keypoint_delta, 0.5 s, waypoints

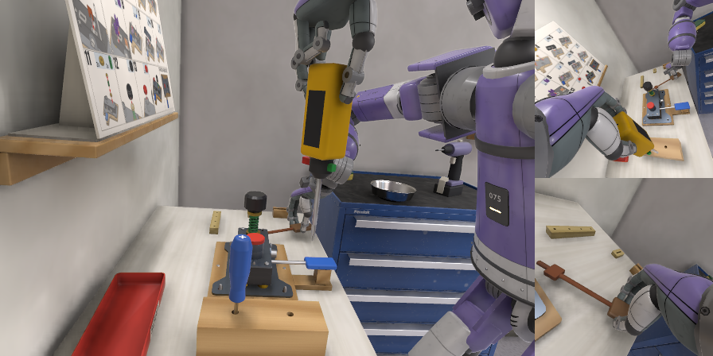R 121 363 865, 0 100 0, -43 0 90, 29, tips 15 25 124, 25 69 125, 7 69 125, -10 42 56. L 72 -5 400, 1 100 -2, 56 -2 -83, 35, tips 15 -20 124, 24 -70 125, 6 -70 125, -10 -43 56. Base. Camera 403, 2 26 96, 100 -9 0

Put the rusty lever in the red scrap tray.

R428434495496499515505499485t505542481i497478492m498477490r500501499 L501499500491500513507499487t505455482i497524491m499521491r500500500
